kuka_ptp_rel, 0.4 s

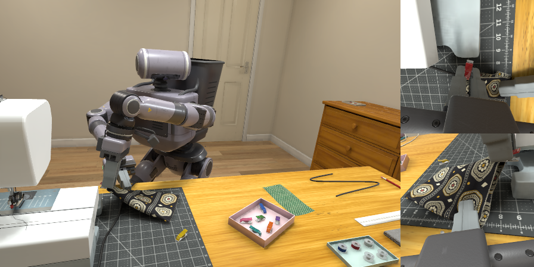R joints 82 -18 -91 45 64 -11 20, 573 279 25, 49 83 -25, 86 -51 1, 0. L joints 104 22 -87 33 91 -91 -49, 650 294 85, 24 -7 -97, -85 -50 -17, 9. Torso joints 109. Camera 1058 770 429, -84 -45 -31, -49 87 7

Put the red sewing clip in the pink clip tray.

R: GRIP(0.3)
L: PTP_REL {A1 1.77, A2 0.87, A3 -1.38, A4 0.89, A5 2.82, A6 1.39, A7 0.39}
L: GRIP(7.1)
